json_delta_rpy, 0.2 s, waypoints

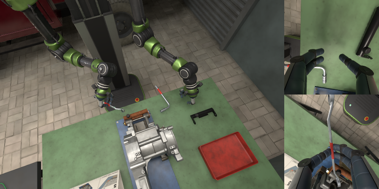R 410 -85 917, 18 -11 -98, -63 75 -20, 0, tips 0 -7 142, 12 9 145, -12 9 144. L 523 399 855, 0 0 -100, 99 14 0, 38, tips 0 28 146, 12 -27 147, -12 -27 147. Base. Camera 789 48 1682, -43 10 -90, 33 94 -5

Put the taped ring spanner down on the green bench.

{"right": {"position": {"x": -1.4, "y": 3.1, "z": -13.9}, "rotation": {"roll": -6.3, "pitch": -7.7, "yaw": 12.0}, "thumb": {"thumb_x": 0.0, "thumb_y": 18.1, "thumb_z": -9.3}, "index": {"index_x": 0.0, "index_y": -17.9, "index_z": -9.0}, "middle": {"middle_x": 0.0, "middle_y": -17.8, "middle_z": -9.0}}, "left": {"position": {"x": 0.0, "y": -0.1, "z": 0.1}, "thumb": {"thumb_x": 0.0, "thumb_y": 0.3, "thumb_z": 0.1}, "index": {"index_x": 0.0, "index_y": -0.5, "index_z": -0.2}, "middle": {"middle_x": 0.0, "middle_y": 0.1, "middle_z": 0.1}}}
